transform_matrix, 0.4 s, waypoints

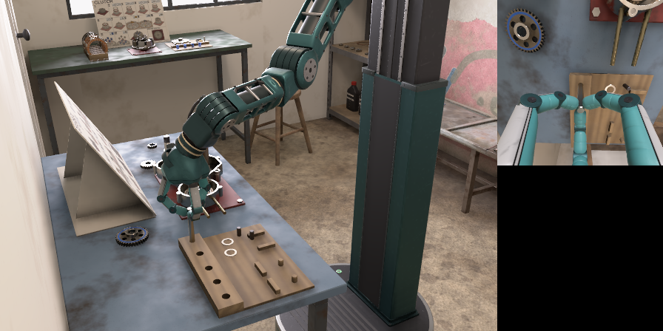R 597 179 889, 1 0 -100, -86 51 -1, 9, tips 0 -12 137, 11 7 137, -11 6 137. Base. Camera 875 1088 1451, -38 -82 -43, -90 43 -3
matrix: -0.508 -0.862 0.006 0.597 -0.862 0.508 -0.002 0.179 -0.001 -0.006 -1.000 0.889; gripper: 0.009; thumb: 0.000 -0.012 0.137; index: 0.011 0.007 0.137; middle: -0.011 0.006 0.137
base: 0.000 0.000 0.000

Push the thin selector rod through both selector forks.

matrix: -0.508 -0.862 0.005 0.597 -0.862 0.508 -0.003 0.179 0.000 -0.006 -1.000 0.893; gripper: 0.000; thumb: 0.000 -0.007 0.132; index: 0.003 0.003 0.130; middle: -0.003 0.002 0.130
